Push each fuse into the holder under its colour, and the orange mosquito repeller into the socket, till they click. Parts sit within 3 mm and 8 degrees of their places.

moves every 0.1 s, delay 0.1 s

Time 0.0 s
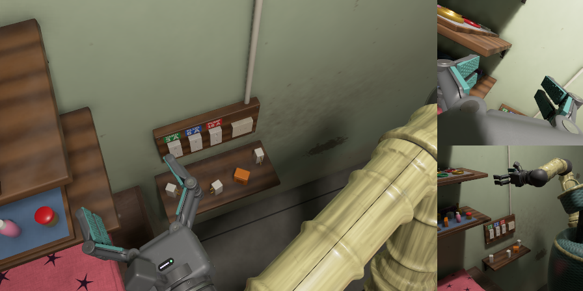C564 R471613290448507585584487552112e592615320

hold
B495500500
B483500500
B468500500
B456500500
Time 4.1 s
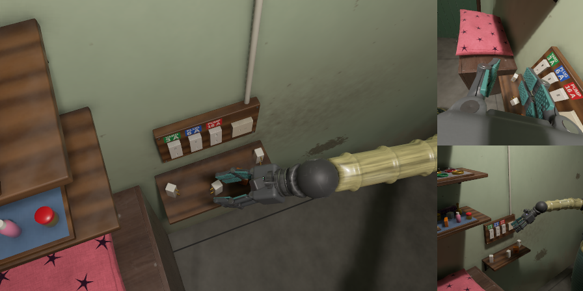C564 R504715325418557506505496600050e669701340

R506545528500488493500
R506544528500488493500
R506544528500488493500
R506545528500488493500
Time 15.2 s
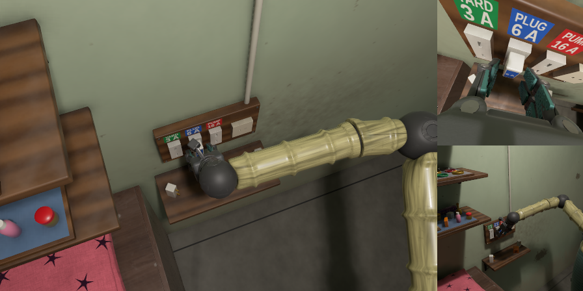C564 R487738358478577560594499535050e617689349

R507500484501501500500
R511503480501504500500
R515509482503508501500
R517516489505512501500
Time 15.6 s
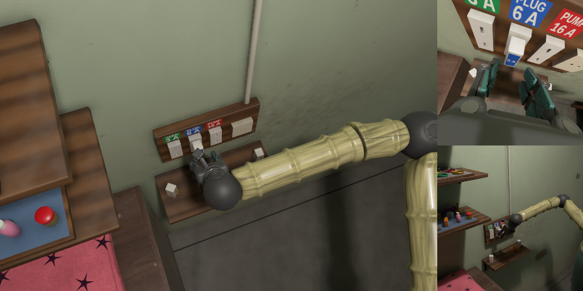C564 R491739352480576562595499531050e618688349

R518522495506515501500
R519523496506516501500e489509503
R519523495506516501500e488510503
R519524495506517500500e483497499
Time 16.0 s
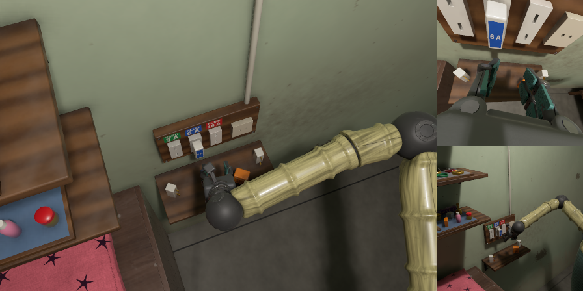C564 R499748349493569572599500510050e615690349

R519524496507517500500e478480493
R519522495507517499500e475472490
R519522495506517499500e471472488
R519523496506517498500e468473487
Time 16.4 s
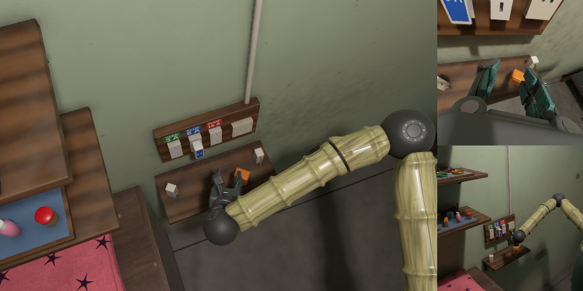C564 R507759347511562578599500485050e607684347

R516520497505514498500e471478488
R511513497503510499500e479486491
R507507497502506499500e485490493
R504503499501503499500e490490494
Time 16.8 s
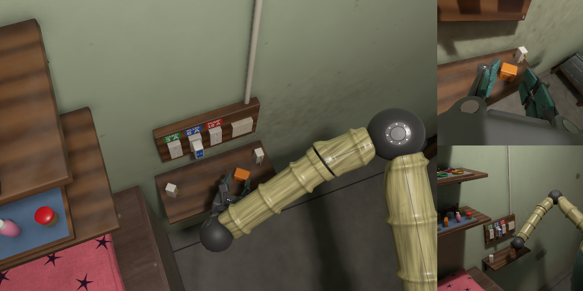C564 R514766346527556578595501468050e596675343

R501501500e494489494
R499500499499501500500e494488493
R500500499e495491494
hold
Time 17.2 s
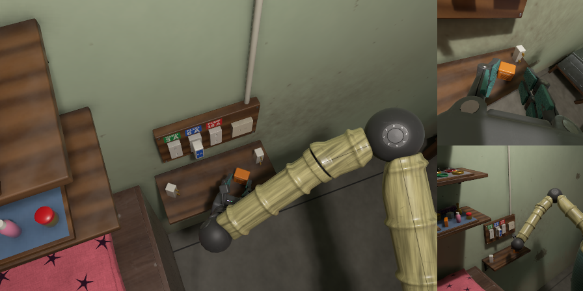C564 R514767346529556578594500466050e592671340

hold
hold
hold
R500500499500500500522
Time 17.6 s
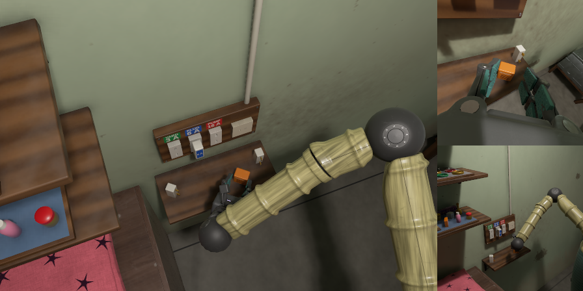C564 R514767346529556578594500465050e592670339

hold
R500500500
hold
R500504503
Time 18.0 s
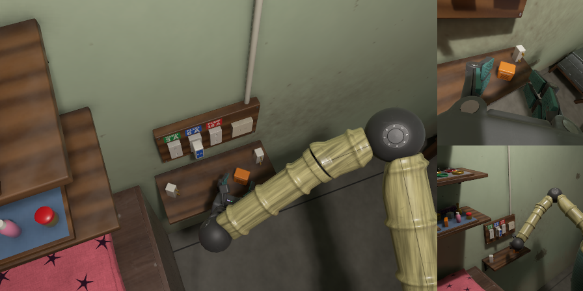C564 R514767346529556578594500465072e592670339

R501512508
R502522514500501500500
R504531520
R505532520
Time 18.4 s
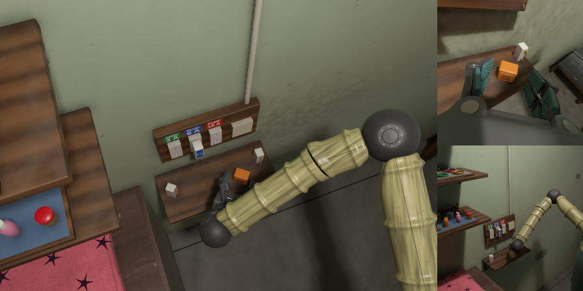C564 R515776352530556577593500464072e591675342

R506526516
R504516511
R503511506
R501506503
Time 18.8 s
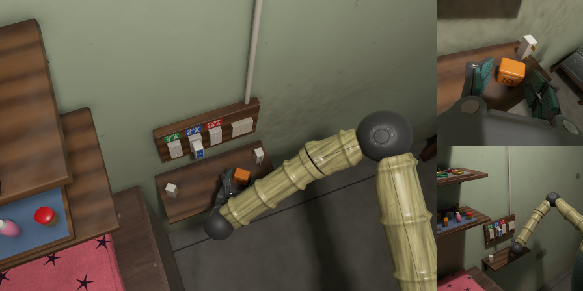C564 R517784357530556577593500464072e591679344

R500502502
hold
hold
hold
R500500499500500500460
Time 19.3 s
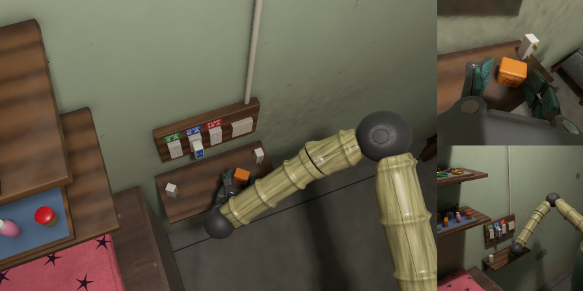C564 R517785358529556577594500465072e592680344

R500500499500500500460
R500500500500500500460
R500500500500500500460
R500500500500500500490
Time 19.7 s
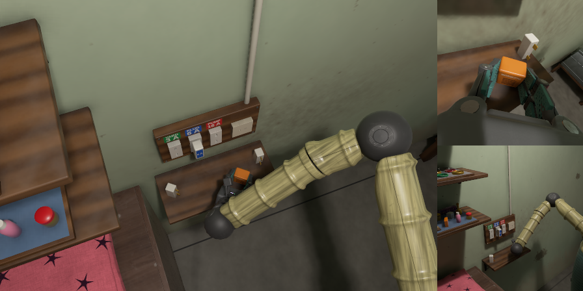C564 R517785358529556577594500465047e592680344

R500500500500500500490
R500496500500500500490
R501490500500498500500
R502479500500494500500
R504469501500489500500
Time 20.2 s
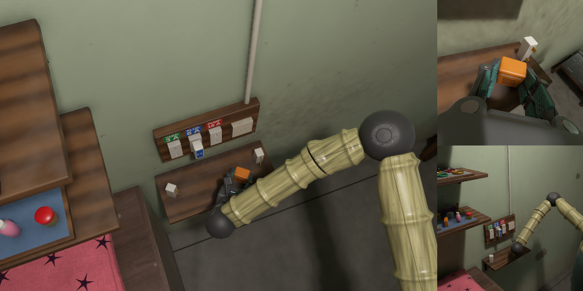C564 R517782358528556578594500467047e593679344

R506463502500485501500
R507461502500483500500
R507460502501483500500
R506460502501483500500
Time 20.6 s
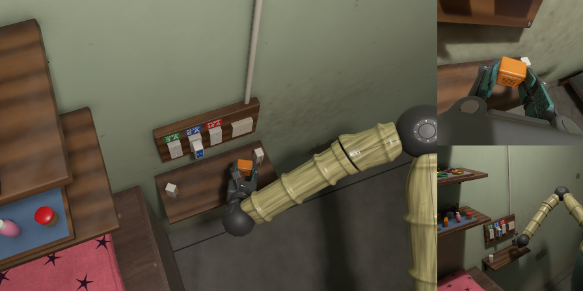C564 R520766359509556582599500489047e608669341

R506461502500483500500
R507461503500483500500
R507461503500482500500
R506461502500482500500
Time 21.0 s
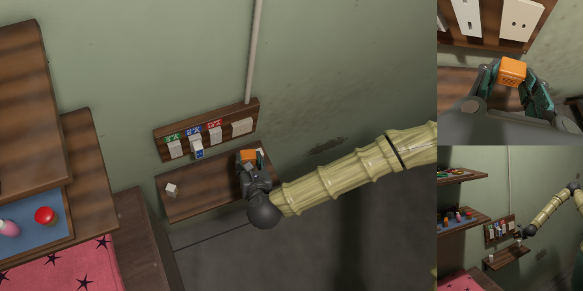C564 R523750360488556582599500515047e630661336

R504467503500485500500
R502476506500490500500
R499487508500494500500
R497494510
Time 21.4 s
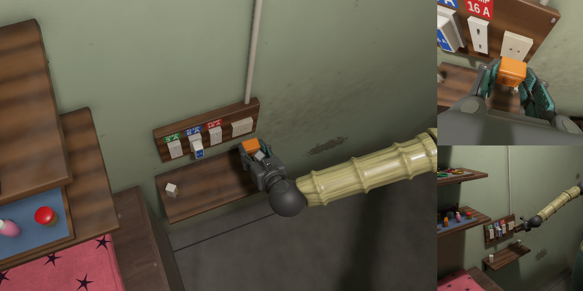C564 R524737362472556578594500534047e650661331

R497499509
R497500506
R498500503
hold
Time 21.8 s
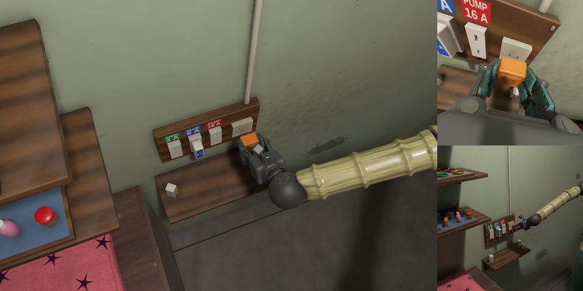C564 R523737365471556578594500535047e652661331

hold
R499500500
hold
hold
R500499500
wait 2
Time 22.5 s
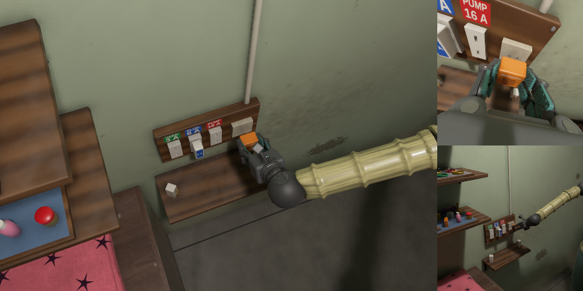C564 R523737366471556578594500535047e652662331

R499500503
R497500506501500501500
R496500509
R496500510501499500500
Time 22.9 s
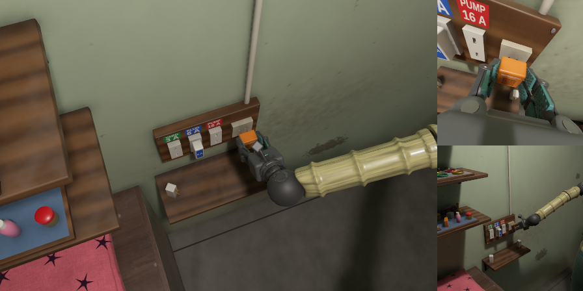C564 R522737368471555578594500535047e651662331

R496499509
R497499507
R498499504
hold
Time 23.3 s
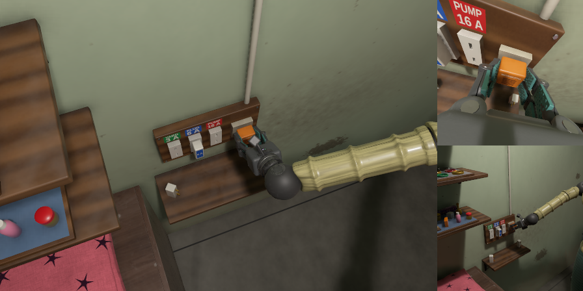C564 R521737371471555578594500535047e651662332

hold
hold
R498499505
R496499510
R495499512
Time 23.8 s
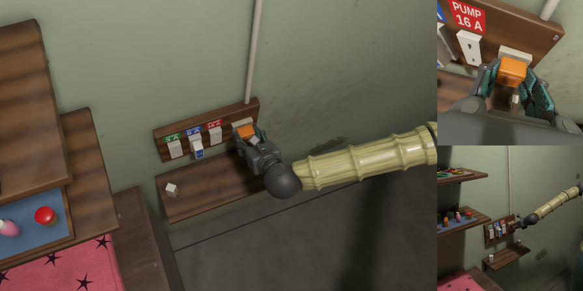C564 R521737372470555578594500535047e650663332

R494499515
R495499516
R495499515
R496499512
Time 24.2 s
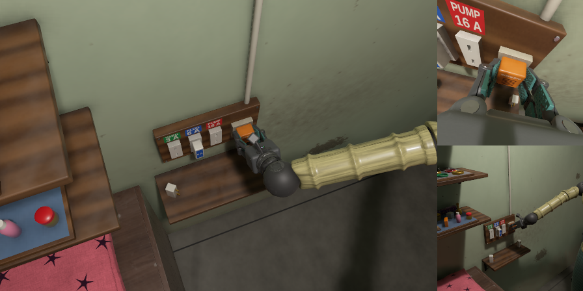C564 R521737372471556577594500535047e650662332

R498499508
R499499504
R500499501
R500499500
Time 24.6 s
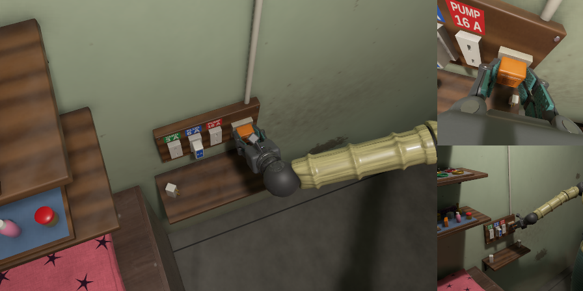C564 R521737372471556577594500535047e650662332

R500499499
hold
R500499499502500501500
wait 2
R500499498501500501525
hold
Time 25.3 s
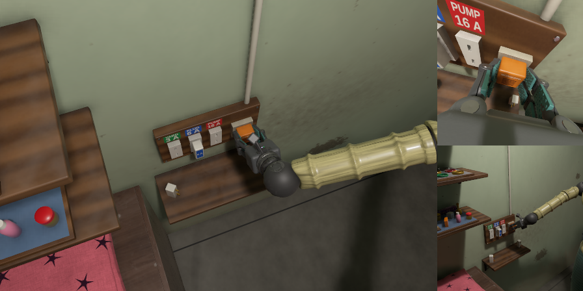C564 R521737372471556577594500535047e650662332

hold
R500500500
R501500497
R503499492
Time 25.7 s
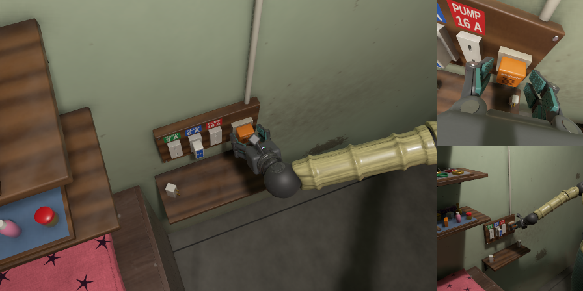C564 R521737372470555578594500535072e651663332

R507501484
R511504477
R515514477501501500500
R519526483
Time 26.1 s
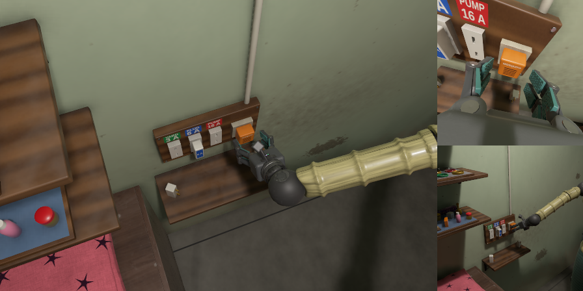C564 R524738366470555578594501535072e653663331

R521537491500501500500
R522541497
R520542503500501500500
R517542509
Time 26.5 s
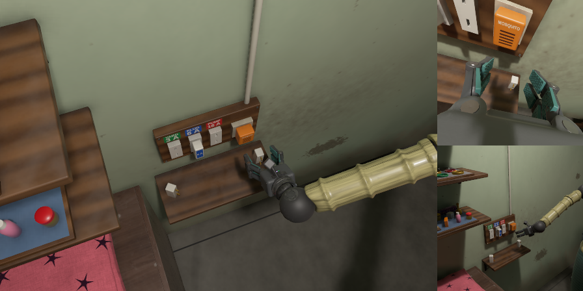C564 R534754361471554579594501534072e658673335

R512535512500501499500
R508524511
R504513507500501500500
R502505503
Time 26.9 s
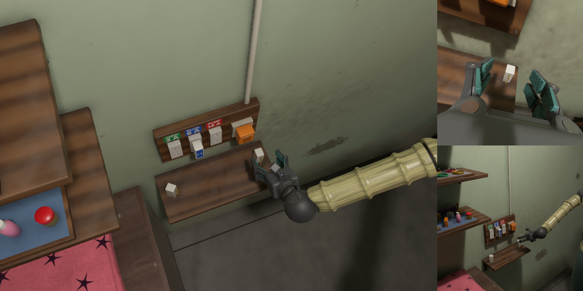C564 R538766366472555579594500533072e659679337

hold
R500500500
hold
hold
R497508505499500499478
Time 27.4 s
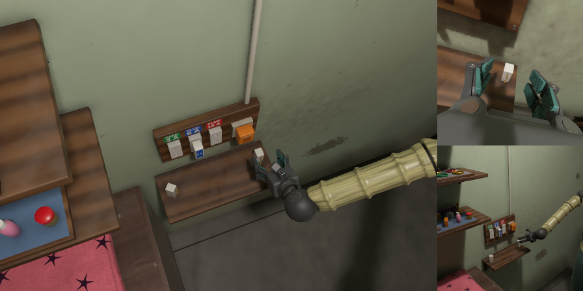C564 R539768367473554579595500532072e660680337

R495518510
R494527516
R493531520499500500500
R494528518
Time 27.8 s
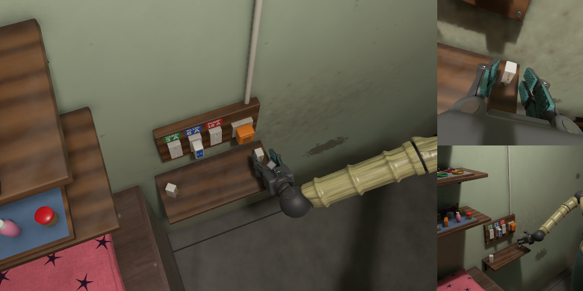C564 R537776372473556579595500532050e656683340

R495521513
R497513508
R498507504
R499503502
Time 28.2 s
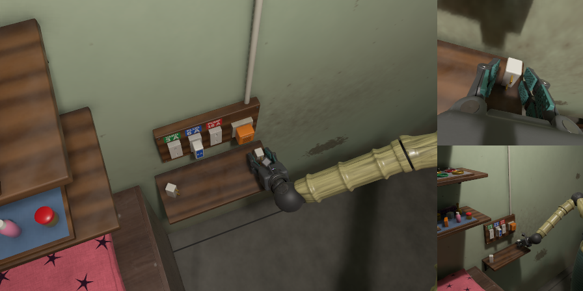C564 R535785378473556578595500532050e651687343

hold
hold
hold
R499499500500500500460
R499500500500500500460
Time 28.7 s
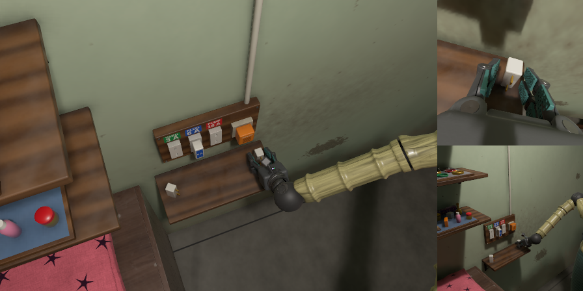C564 R535786378473556578595500532050e651688343

R500500499500500500460
R500500499500500500470
hold
hold
R500497500
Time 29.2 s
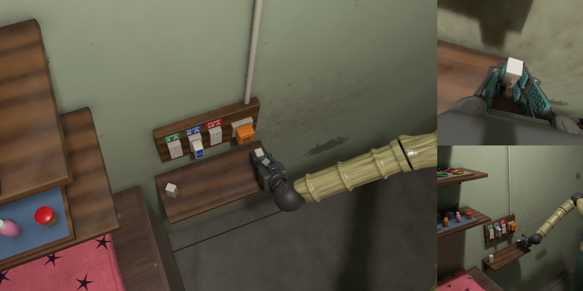C564 R535786378473556578595500532025e651688343

R499494499500502500500
R498492497500507500500
R497494495500513499500
R496496494500517499500
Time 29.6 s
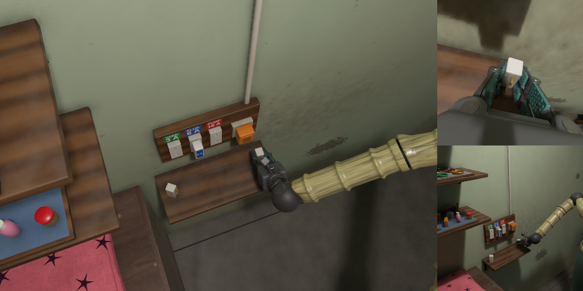C564 R534783377478556580597501526025e649686344

R496498494501518500500
R496500493501519500500
R496499493500519500500
R496499493500519499500
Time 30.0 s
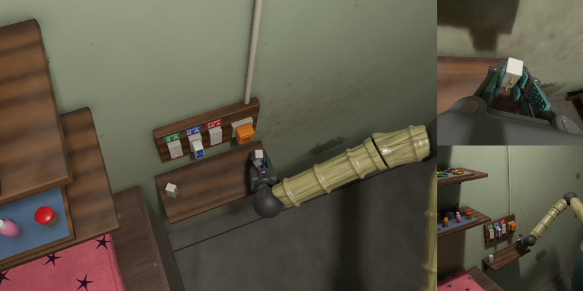C564 R533783375500556583600500499025e634684346

R496499493500519499500
R496500492500519500500
R496499493500519500500
R496499492500519500500
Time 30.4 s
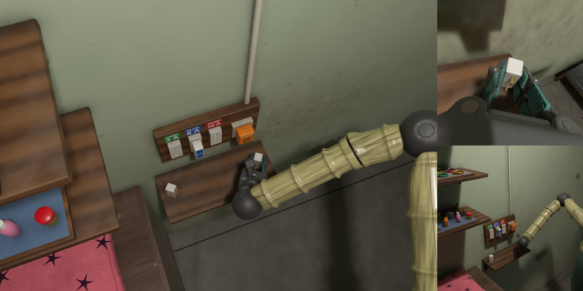C564 R532783372523556579596500472025e619685348

R496499492501519500500
R496500493501519499500e471502500
R496499493500519499500e468494496
R496499492500519500500e467489493
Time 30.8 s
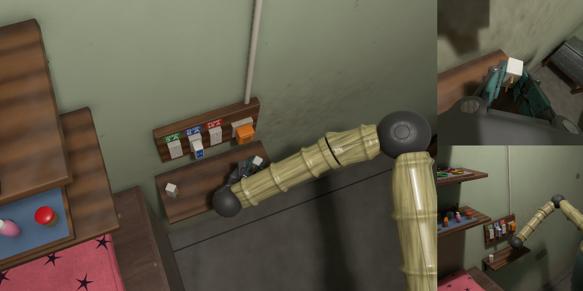C564 R530783369545556570584500446025e606687348

R496499492500518500500e467486491
R495498492500518500500e468486490
R495498492500519500500e470488490
R496501493500517500500e472490490
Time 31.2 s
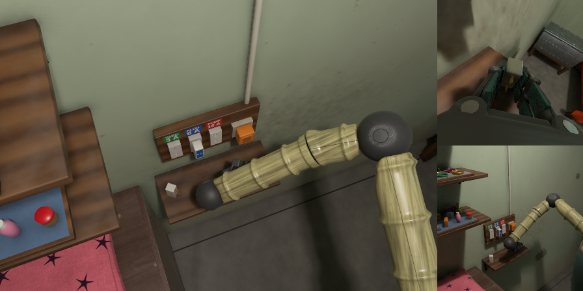C564 R528782365562556555566500425025e592682345

R497505495500514500500e474491490
R498507496500510500500e479492491
R499507498e485493493
R500505499e492496496
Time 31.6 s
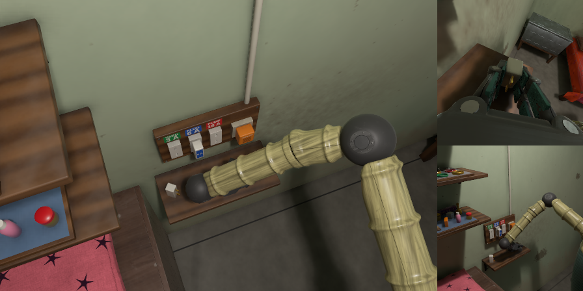C564 R527785363572556542551500414025e581678341

Re497498498
hold
hold
hold
R500500500500500500525
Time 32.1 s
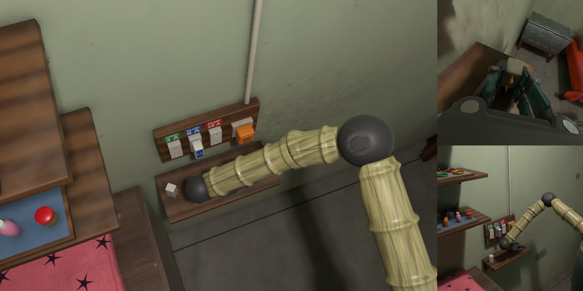C564 R527786363571556542551500414025e579677340

hold
hold
hold
R497496498e495494496
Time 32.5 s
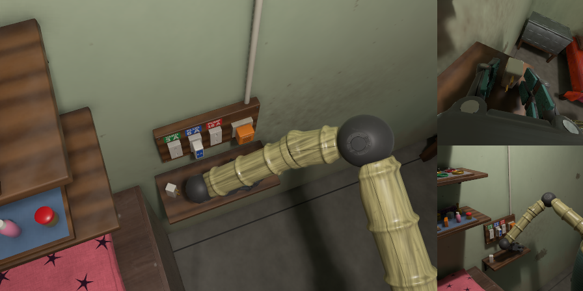C564 R527786363571556542551500414050e579677340

R492489495e487483488
R487480492e479470478
R482472489500498500500e477464473
R485472491500494500500e488469478
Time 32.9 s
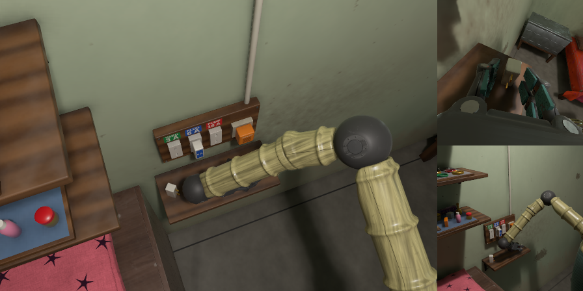C564 R525782362571556542551500414050e574670335

R494480496500488500500
R503488501500484500500
R506491503500482500500
R506491502500481500500
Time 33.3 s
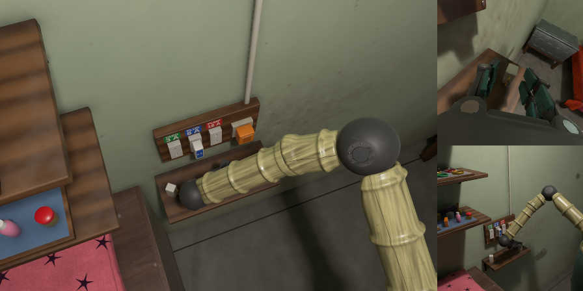C564 R521773360564556553564500423050e573659328

R506492502500480500500
R507493503500480500500e530491503
R507494503500481501500e534495506
R507496503500481501500e531493503
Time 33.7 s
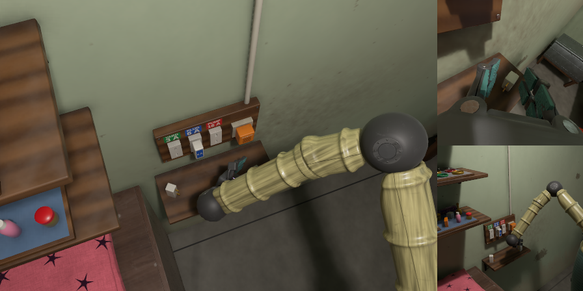C564 R524769361546556569584500445050e583653327

R506496502500481500500e529491500
R505495501500481500500
R506495502500481500500
R507496503500480500500
